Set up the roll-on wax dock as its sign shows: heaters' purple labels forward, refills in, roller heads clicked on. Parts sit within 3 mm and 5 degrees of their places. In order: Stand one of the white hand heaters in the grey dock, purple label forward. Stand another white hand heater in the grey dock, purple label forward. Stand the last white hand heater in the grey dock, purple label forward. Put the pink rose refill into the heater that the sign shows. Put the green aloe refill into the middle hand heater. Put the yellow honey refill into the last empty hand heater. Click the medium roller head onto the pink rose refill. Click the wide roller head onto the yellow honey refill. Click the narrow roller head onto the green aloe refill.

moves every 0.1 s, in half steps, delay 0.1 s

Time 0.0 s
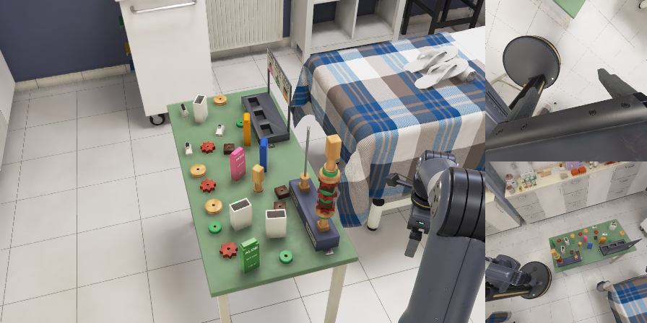C544 R595738426500600499538501592110e575630360

hold
B502502498
B507506494
B514511489
B521517483
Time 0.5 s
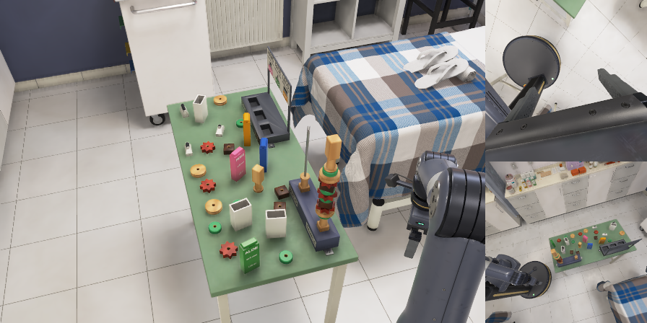C544 R594738425499600499539501592110e574630359

B527522478
B533527473
B538531469
B543535464
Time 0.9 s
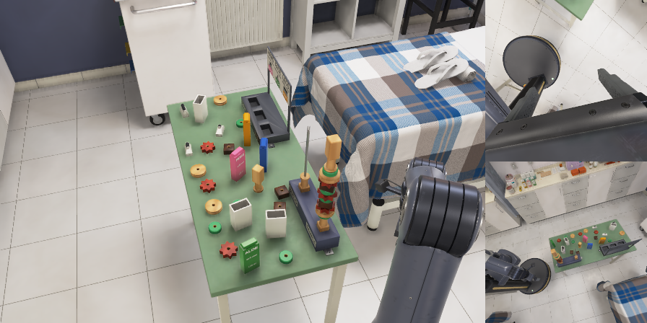C544 R585738419499600499546501589110e563630356

B548538461
B552540458
B554542457
R498500500 B555543456
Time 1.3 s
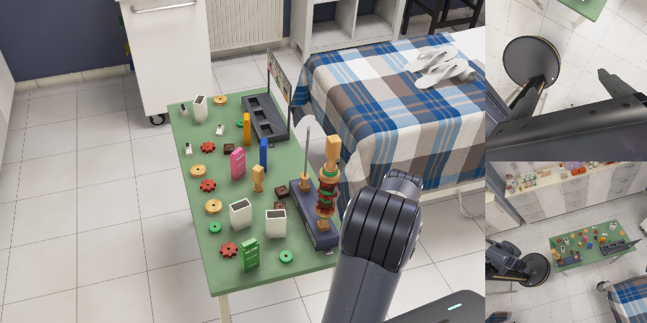C544 R571738411499600500556501583110e542630351

B554543456
B554543455
B553541457
B551539459
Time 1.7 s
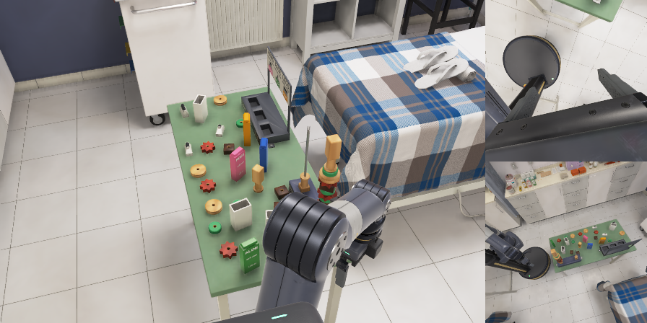C544 R553738404499600500567501574110e516630349

B547537462
B543535464
B538531468
B533526473
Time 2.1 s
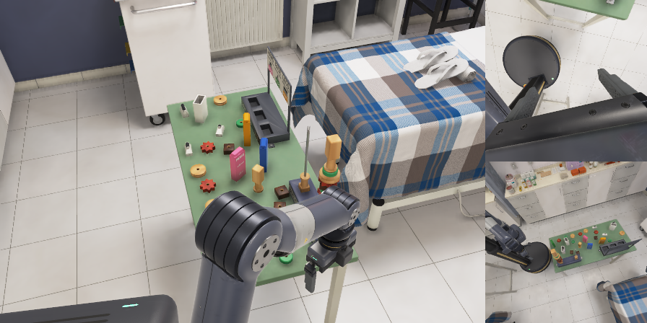C544 R538738401499600500575501566110e494630350

B527522478
B520517483
B514512488
B507506494
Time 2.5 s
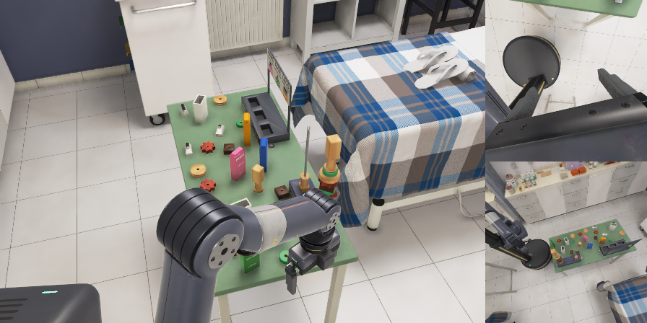C544 R529738399500600500579501561110e481630351

B504503497
B507505493
B514510485
B523515476
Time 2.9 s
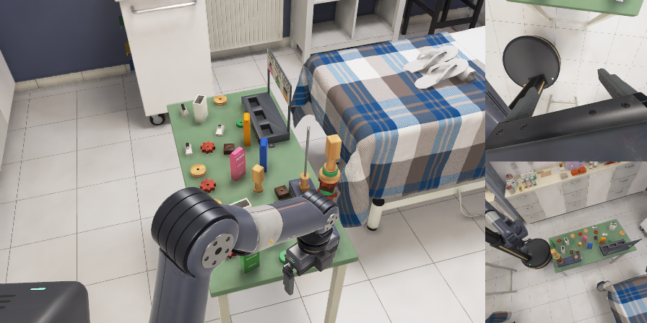C544 R528738399499600500580501560110e478630352

B530520469
B536524463
B542528457
B547531451
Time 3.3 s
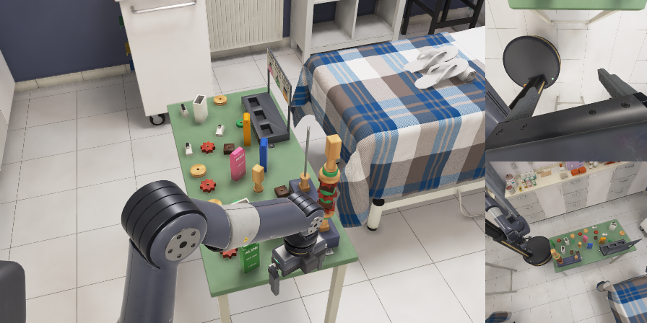C544 R520738398499600500586501552110e467630356

B551533447
B554535444
B557536441
B559537440
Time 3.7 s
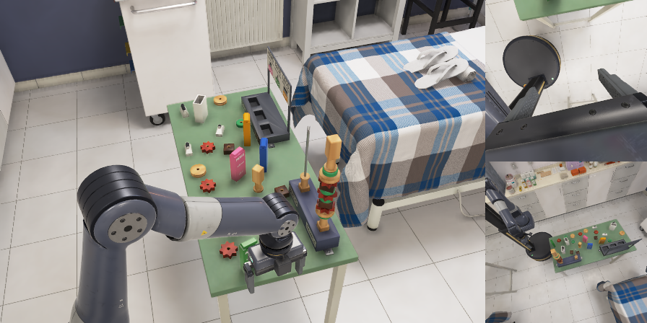C544 R507738398499600500593501537110e449630364

B559537440
B558537440
B556536442
B553534445
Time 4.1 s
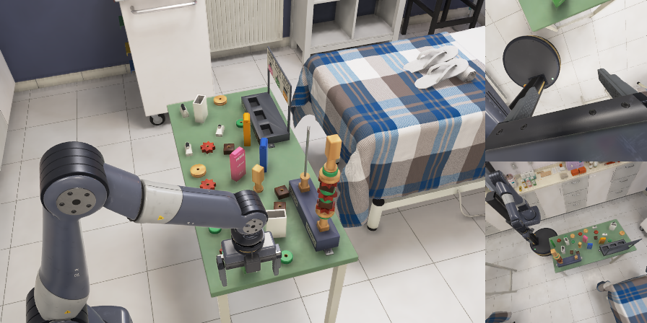C544 R495738400499600500598501522110e430630378

B549531450
B544529455
B539526459
B532522466
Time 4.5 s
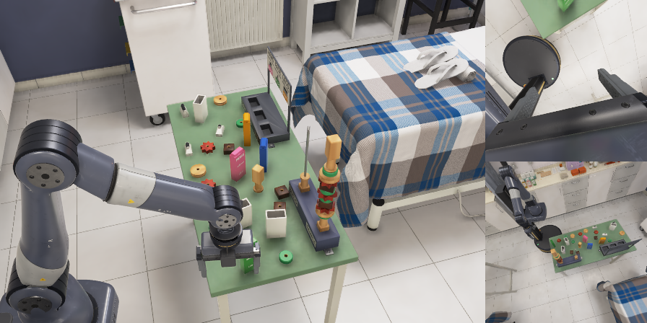C544 R482738404499600500600501505110e415630392

B526518472
B519513480
B511508488
B505503495
